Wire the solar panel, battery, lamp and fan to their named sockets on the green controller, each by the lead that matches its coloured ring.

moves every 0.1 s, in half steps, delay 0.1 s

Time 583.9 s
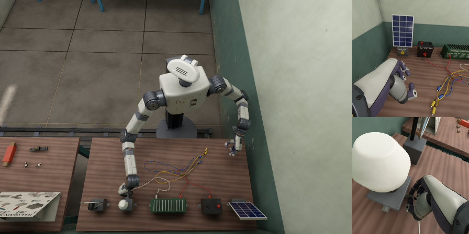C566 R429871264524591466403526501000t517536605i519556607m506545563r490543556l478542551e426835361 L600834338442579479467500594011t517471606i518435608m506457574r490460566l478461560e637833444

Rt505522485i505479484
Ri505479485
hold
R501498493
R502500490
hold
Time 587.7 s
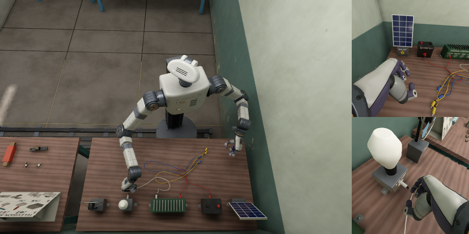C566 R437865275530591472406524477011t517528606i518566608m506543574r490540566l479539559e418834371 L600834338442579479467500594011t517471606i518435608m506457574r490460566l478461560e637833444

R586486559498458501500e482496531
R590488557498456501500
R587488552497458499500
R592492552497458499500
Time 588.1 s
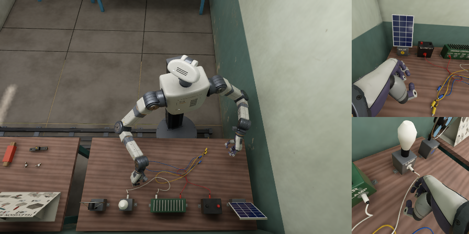C566 R454861287536591479416523451011t517528606i518566608m506543574r490540566l479539559e414834377 L600834338442579479467500594011t517471606i518435608m506457574r490460566l478461560e637833444

R593494551497458499500
R593494549497458499500e501502502
R593494549497458499500e503502496
R592496548497460499500e509504491
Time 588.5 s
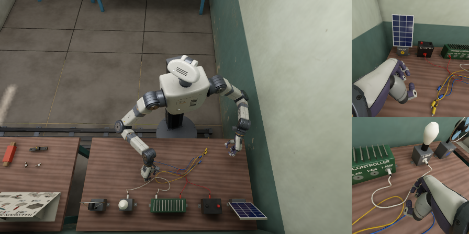C566 R473860298541591489433521429011t517528606i518566608m506543574r490540566l479539559e415835380 L600834338442579479467500594011t517471606i518435608m506457574r490460566l478461560e637833444

R594498548497458499500
R595498546497458499500
R595498546497458499500
R594500544499460498500
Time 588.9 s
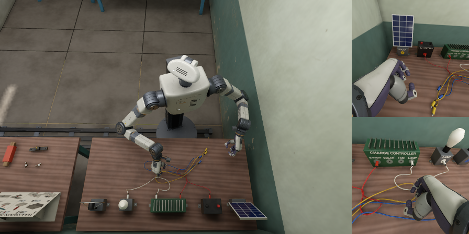C566 R491859308542591499456520412011t517528606i518566608m506543574r490540566l479539559e418836377 L600834338442579479467500594011t517471606i518435608m506457574r490460566l478461560e637833444

R595500546498458496500
R595500546498458496500
R595500546496458497500
R597502545497458499500e545516470
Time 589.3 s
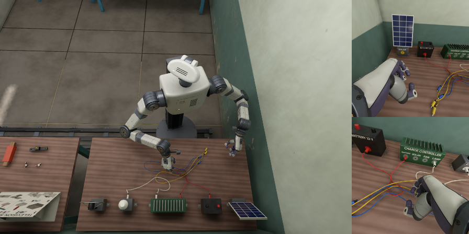C566 R510859317542590510483519403011t517528606i518566608m506543574r490540566l479539559e425840374 L600834338442579479467500594011t517471606i518435608m506457574r490460566l478461560e637833444

R596502543499458498500
R596502543498458496500
R597502545498458496500
R597504545498460496500
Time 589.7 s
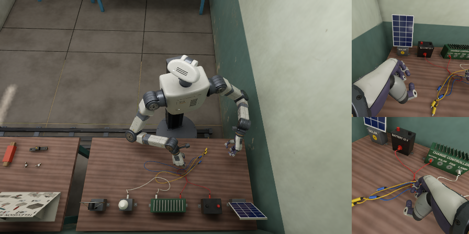C566 R529859326539590520511517402011t517528606i518566608m506543574r490540566l479539559e435844368 L600834338442579479467500594011t517471606i518435608m506457574r490460566l478461560e637833444

R596504543498460496500
R598504542500458496500
R598504542500458496500
R596504543501460497500
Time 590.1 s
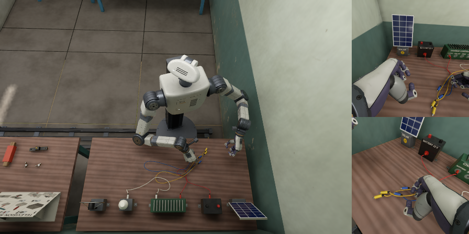C566 R549860336533589529539515409011t517528606i518566608m506543574r490540566l479539559e448847363 L600834338442579479467500594011t517471606i518435608m506457574r490460566l478461560e637833444

R597506545499460498500
R596506543498458496500e575494471
R599506544500458496500e578490472
R598506542500458496500
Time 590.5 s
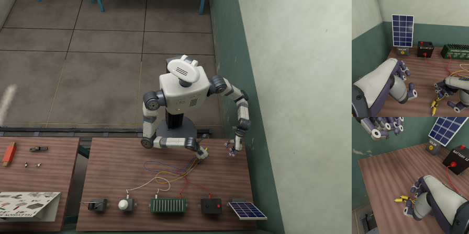C566 R568861345525589538563514424011t517528606i518566608m506543574r490540566l479539559e464847358 L600834338442579479467500594011t517471606i518435608m506457574r490460566l478461560e637833444

R587504539500462496500
R569504530500464496500
R546502519501472497500
R525502510501482497500
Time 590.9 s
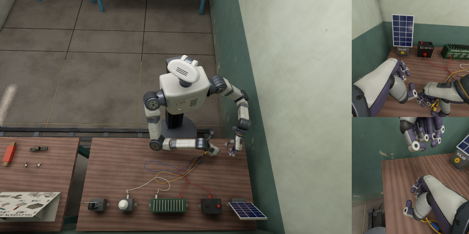C566 R585862353516589543582513444011t517528606i518566608m506543574r490540566l479539559e478844353 L600834338442579479467500594011t517471606i518435608m506457574r490460566l478461560e637833444

R512502505500492500500
hold
R503500501
R500500500500500500500
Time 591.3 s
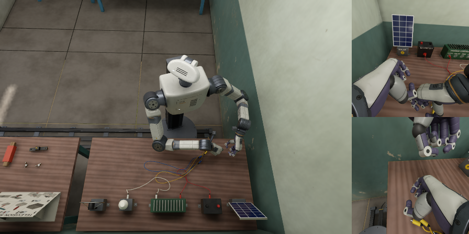C566 R588863354513589545586512451011t517528606i518566608m506543574r490540566l479539559e482843352 L600834338442579479467500594011t517471606i518435608m506457574r490460566l478461560e637833444

hold
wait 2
B500500496
B500499483
B499499465
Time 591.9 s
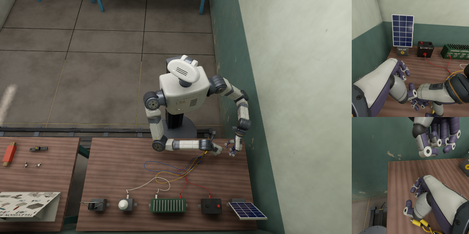C566 R588862354513589545586512451011t517528606i518566608m506543574r490540566l479539559e482843352 L599834338442579479467500594011t517471606i518435608m506457574r490460566l478461560e637833444

B499498448
R497500499 B500498438
B500498433
B499499438
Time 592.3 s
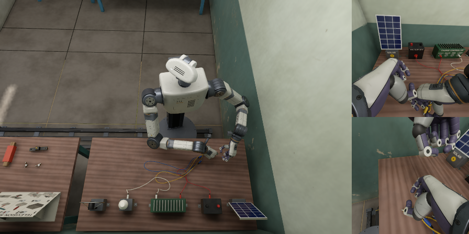C566 R576862346518589543579512440011t517528606i518566608m506543574r490540566l479539559e471843358 L585834328439579487480500598011t517471606i518435608m506457574r490460566l478461560e637833428

B500499448
B500499464
B500499483
hold
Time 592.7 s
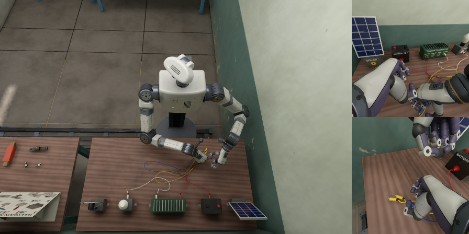C566 R562863338525588539569512429011t517528606i518566608m506543574r490540566l479539559e459843366 L568834319438579497495500600011t517471606i518435608m506457574r490460566l478461560e634833410

hold
hold
hold
hold
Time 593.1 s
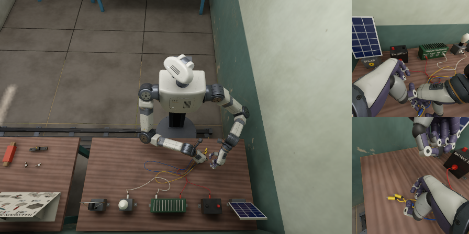C566 R561863337525589539569512428011t517528606i518566608m506543574r490540566l479539559e459843366 L567834318438579497495500600011t517471606i518435608m506457574r490460566l478461560e634833409

R497500499
R498502501
R506516504
R515528508500498500500
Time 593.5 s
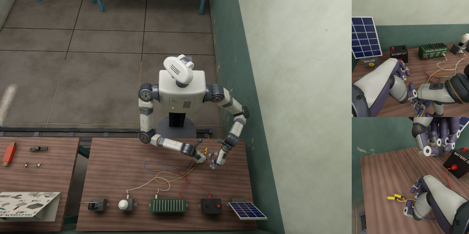C566 R561863337525589539569512428011t517528606i518566608m506543574r490540566l479539559e459843366 L567834318438579497495500600011t517471606i518435608m506457574r490460566l478461560e634833409

R515528508
R509518504
R504508503
hold
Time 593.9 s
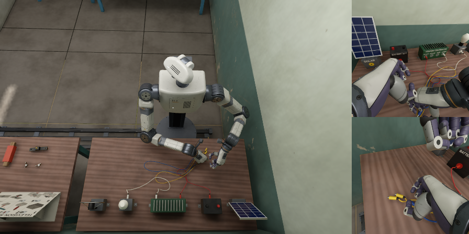C566 R563867339524589540569513429011t517528606i518566608m506543574r490540566l479539559e460844368 L567834318438579497495500600011t517471606i518435608m506457574r490460566l478461560e634833409

hold
hold
R515514508
R530528514
R533536517499502498500
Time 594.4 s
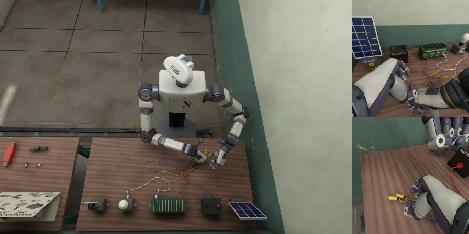C566 R564868339525589539569512429011t517528606i518566608m506543574r490540566l479539559e461844368 L567834318438579497495500600011t517471606i518435608m506457574r490460566l478461560e634833409

R526534511499502498500
R515530508
R510526506
R504522503
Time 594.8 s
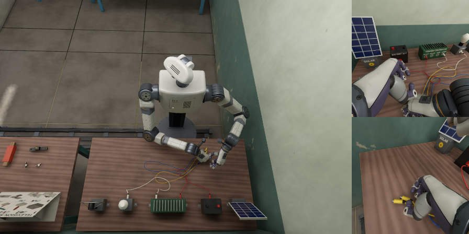C566 R570875342526588539569512429011t517528606i518566608m506543574r490540566l479539559e465846371 L567834318438579497495500600011t517471606i518435608m506457574r490460566l478461560e634833409

R503518501
R504510495500492500500
R510504493499484498500
R515500490495480494500
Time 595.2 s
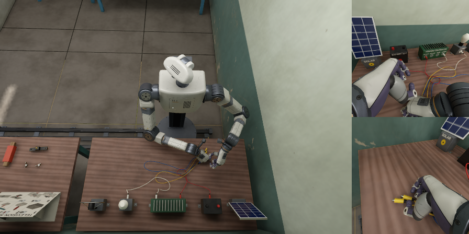C566 R570879342525588540570512430011t517528606i518566608m506543574r490540566l479539559e465846372 L567834318438579497495500600011t517471606i518435608m506457574r490460566l478461560e634833409

R516502492491482491500
R515504495489482488500
R513504495491484487500
R509506495
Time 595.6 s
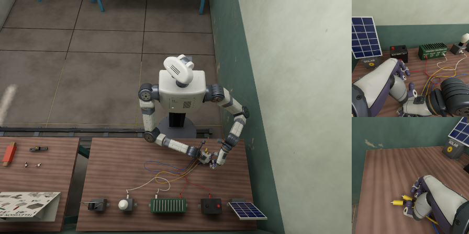C566 R573879340524589538579505439012t517528606i518566608m506543574r490540566l479539559e467844369 L567834318438579497495500600011t517471606i518435608m506457574r490460566l478461560e634833409

R504506498498496496500
hold
hold
hold
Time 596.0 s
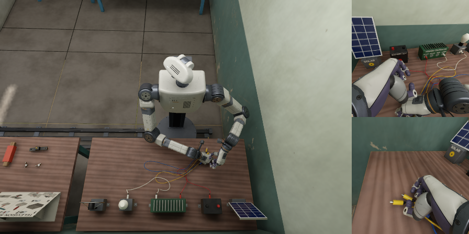C566 R574879340526589538582500443012t518528606i518566608m506543574r490540566l479539559e467844369 L567834318438579497495500600011t517471606i518435608m506457574r490460566l478461560e634833409

R499504503500510500500i500495500
R499504503500520500500
R497504504500526500500i501495500
R498502505500524500500i501495500
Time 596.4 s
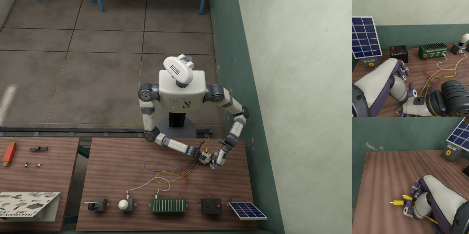C566 R574879340529589535577500437009t517528606i518562608m506543574r490540566l479539559e466845371 L567834318438579497495500600011t517471606i518435608m506457574r490460566l478461560e634833409

R497502504500516500500i500495500
R499502503500508500500i500495500
Ri500495500
Ri501495500
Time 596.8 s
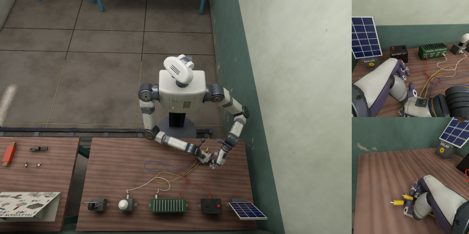C566 R574880340533589532571500430006t517529606i519556608m506543574r490540566l479539559e466848375 L567834318438579497495500600011t517471606i518435608m506457574r490460566l478461560e634833409

Ri501495500
Ri501495499
Rt501509497i501492494m500500499r500500499l500500499
Rt502519492i503485488m500500497r500500497l501500497
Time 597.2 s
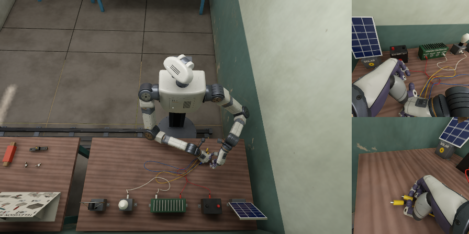C566 R574879340533589532571500429004t517529606i519551608m506543574r490540566l479539559e466848375 L567834318438579497495500600011t517471606i518435608m506457574r490460566l478461560e634833409

Rt503526486i505479481
Rt503525485m500500497r500500497l501501497
Rt503524484i506476479m500500497r500500497l501501497
Rt503525483m500500497
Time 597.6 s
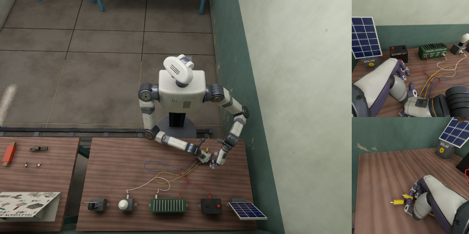C566 R574879341533589532571499429000t518533607i519553609m507543571r490540562l479540556e465848375 L567834318438579497495500600011t517471606i518435608m506457574r490460566l478461560e634833409

Ri506475478m500500497r500500497l500500498
hold
Ri507474477m500500497r500501497l500500498
R502500499500502500500
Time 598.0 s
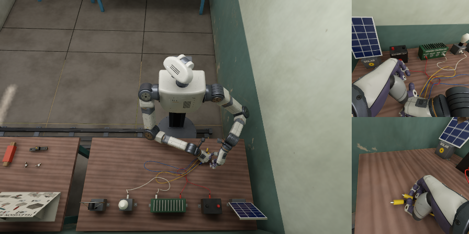C566 R574879341533589532571499429000t518534607i519553610m507543567r491540559l479540553e465848375 L567834319438579497495500600011t517471606i518435608m506457574r490460566l478461560e634833409

R499492498501506502500m500500497l500501498
R495476494501516502500t503525482r499501498
R485460488501528502500t503523483i506475478m500501498
R475454481502536504500t502519487i505478482m500501498l500501499
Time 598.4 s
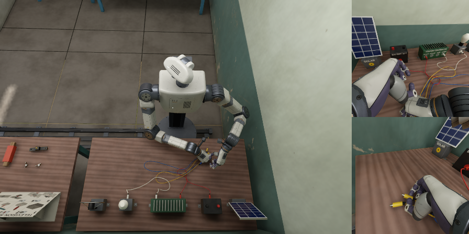C566 R573876340534589530566500425000t518534607i519553610m507544564r490542557l479541551e466848376 L567834318438579497495500600011t517471606i518435608m506457574r490460566l478461560e634833409

R466458477504540503500t501515490i504481486m500501498r500501498l500501499
R461466473504540503500t501515491i504482487m500501498r500501499
R457474468504540503500t502517489i505480484m500501499r500502499
R453478465503540505500t502520487i505478482r500501500
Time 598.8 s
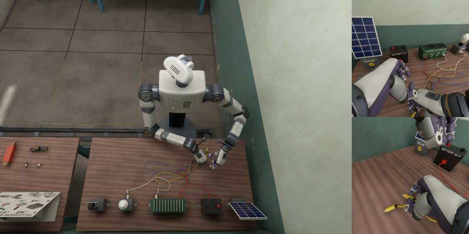C566 R567868335540589522543503410001t518534608i519553610m507545562r490542555l478542550e465851380 L567834318438579497495500600011t517471606i518435608m506457574r490460566l478461560e634833409

R453482465505540504500t503521486i506477481m500500501e498504510
R453486465505540504500t503523484i506476479e499504507
R453490465504540503500t503524483i506475478
R455492465504540503500t503521486i506477481
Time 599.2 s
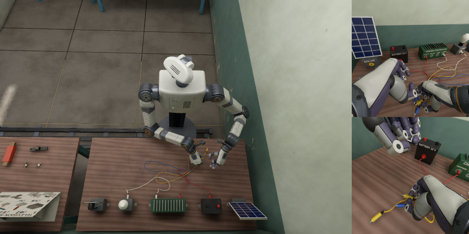C566 R557865327542590513516507402001t518534607i519553610m507545562r490543555l478542550e465852383 L567834318438579497495500600011t517471606i518435608m506457574r490460566l478461560e634833409

R455492465504540503500t502517489i505480485
R455494465504540503500t501512493i503484489m500500499
R452496464505540502500e502498499
R454498463505540502500m499500500e491492482
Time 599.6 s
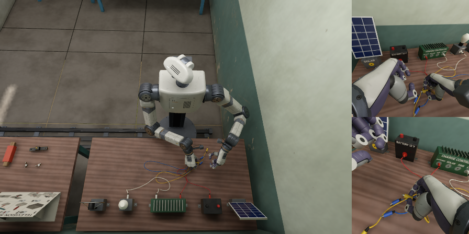C566 R548864320544590504488510401001t518534608i519553610m507545562r490543555l478542550e466853385 L567834318438579497495500600011t517471606i518435608m506457574r490460566l478461560e634833409

R453498461505540502500t501513492i503484489m500500501e489492479
R454500463504540500500e500496487
R455500465504540500500
R455500465504540500500
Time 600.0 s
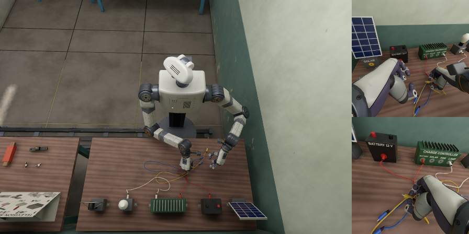C566 R539863312543590495462513408001t518533607i519553610m507545562r490543555l478542550e465852382 L567834318438579497495500600011t517471606i518435608m506457574r490460566l478461560e634833409

R456502462504540500500e508494489
R456504462504538500500e497488477
R455504460504540500500e495486473
R455504460504540500500e498488474
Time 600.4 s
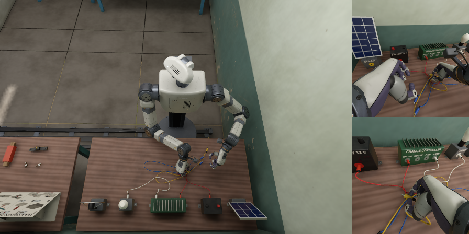C566 R530864304541590486439516422001t518533607i519553610m507545562r490543555l478542550e466850380 L567834318438579497495500600011t517471606i518435608m506457574r490460566l478461560e634833409

R458504461504540498500e498486470
R459506460504540498500e499486471
R459508458504540498500e502484472
R460508457504540498500e500482469
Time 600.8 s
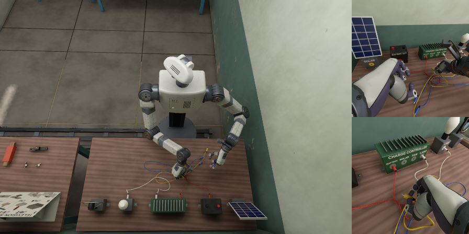C566 R521865296537590478420519443001t518533607i519553610m507545562r490543555l478542550e466848374 L567834318438579497495500600011t517471606i518435608m506457574r490460566l478461560e634833409

R460508457504540498500e502480468
R462510456503538496500e504478469
R464512456503538496500e505476466
R467512454503540496500e504472460
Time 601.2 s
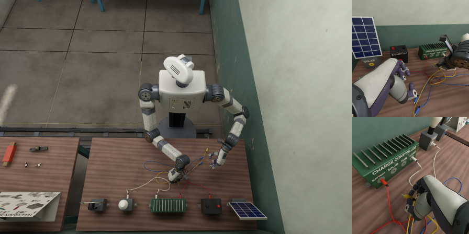C566 R513867287532590470408522467001t518533607i519553610m507545562r490543555l478542550e467844368 L567834318438579497495500600011t517471606i518435608m506457574r490460566l478461560e634833409

R471512452503540496500e507466456
R475514452503538496500e509464457
R484516455503534496500e513462460
R491514464501528497500e511466465
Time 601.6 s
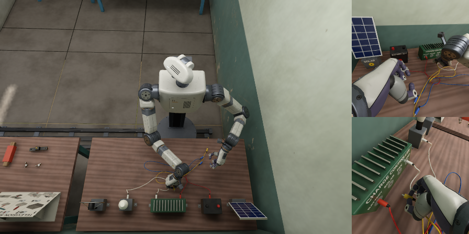C566 R507870277525590464403525493001t518533607i519553610m507545562r490543555l478542550e468838360 L567834318438579497495500600011t517471606i518435608m506457574r490460566l478461560e634833409

R495508478499518498500t502514492i504483488l500500501e505474475
R496504488499508498500t502515491i504482487e499486485
Re495492489
R497500499500502500500
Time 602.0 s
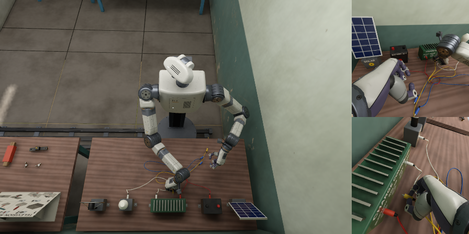C566 R506871273523589461404526504001t518533607i519553610m507545562r490543555l478542551e469832355 L567834318438579497495500600011t517471606i518435608m506457574r490460566l478461560e634833409

hold
hold
hold
Rt501508496i502490494
Rt500499500i500499500
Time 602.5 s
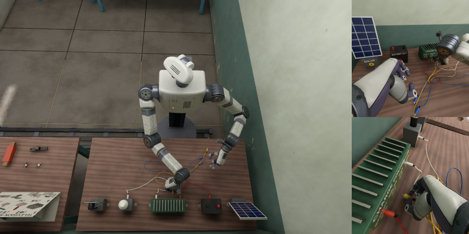C566 R506871273522589461403526505001t518533607i519553610m507545562r490543555l478542551e469832354 L567834318438579497495500600011t517471606i518435608m506457574r490460566l478461560e634833409

Rt500498500i499502500
Rt500495501i499504500
Rt499490499i498514498m500499503r500499502l500499501
Ri499513498m500499506r500498506l501498505
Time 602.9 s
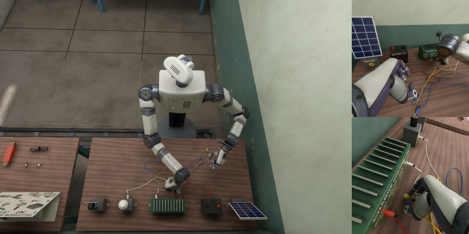C566 R506871273522589461404526504006t518529608i518557610m507545563r490543555l478542551e469832354 L567834318438579497495500600011t517471606i518435608m506457574r490460566l478461560e634833409

Rt500499498i499508498r500499504l501499503
Rt500504499i500501499m500500506r500497504l501498504
Rm499500505r500499505l501498503
Ri500499500m499499505
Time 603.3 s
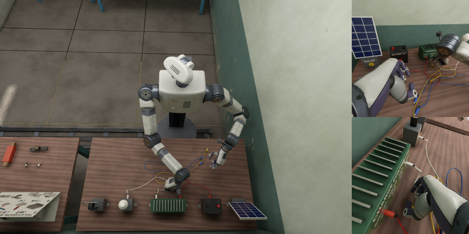C566 R506871273522589461404526504014t517526606i517567608m507544570r490540561l479539556e469832354 L567834318438579497495500600011t517471606i518435608m506457574r490460566l478461560e634833409

Rr500501503l500500502
Rm500500502r500500502
Rl500500501
R503500501501500502500l500500501
R514500513498506510500e510490493
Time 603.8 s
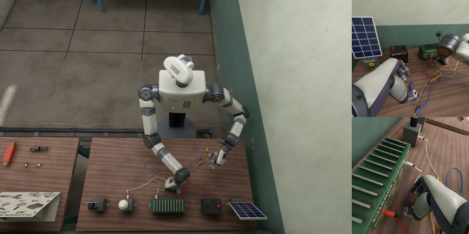C566 R506871273522589461403526504012t517528606i517567608m506543574r490540566l479538559e469832354 L567834318438579497495500600011t517471606i518435608m506457574r490460566l478461560e634833409

R524500526497514520500e523484488
R532500533495518525500e536480486
R532502533495520525500e544478489
R529500530495518525500e545474491
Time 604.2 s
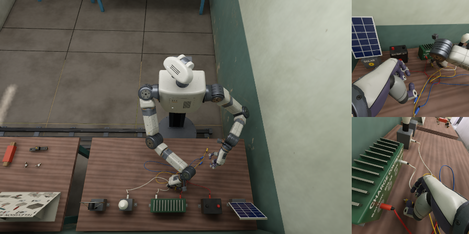C566 R510871278507590458402513513012t517528606i517567608m506544574r490540566l478538559e473829352 L567834318438579497495500600011t517471606i518435608m506457574r490460566l478461560e634833409

R523502528497516521500e543474492
R516500519498510514500e530480493
R510502511500506509500e517486494
Re505490493
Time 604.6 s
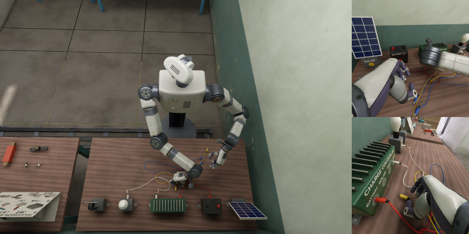C566 R514872282491589456402501522012t517528606i517567608m506544574r490540566l478538559e481825351 L567834318438579497495500600011t517471606i518435608m506457574r490460566l478461560e634833409

hold
R500500500
hold
hold
R492514488e498490492
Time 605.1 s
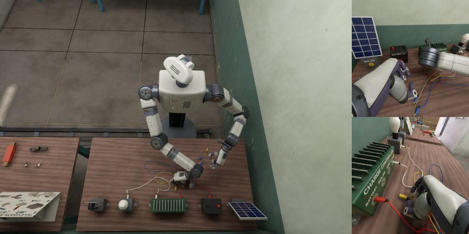C566 R514872283490589456403500523012t517528606i517567608m506544574r490540566l478538559e482824350 L567834318438579497495500600011t517471606i518435608m506457574r490460566l478461560e634833409

R485528479e498484487
R485532479e503482487
R494530488e507486492
R499524494e509488495
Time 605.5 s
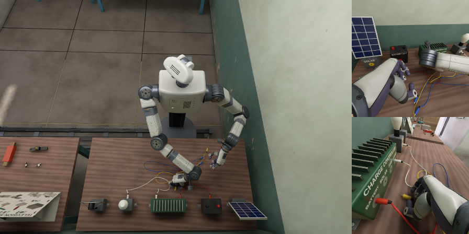C566 R512877279489589456403500523012t517528606i517567608m506544574r490540566l478539559e482821348 L567834318438579497495500600011t517471606i518435608m506457574r490460566l478461560e634833409

R501520497e506494499
Re502498499
R500504500
hold
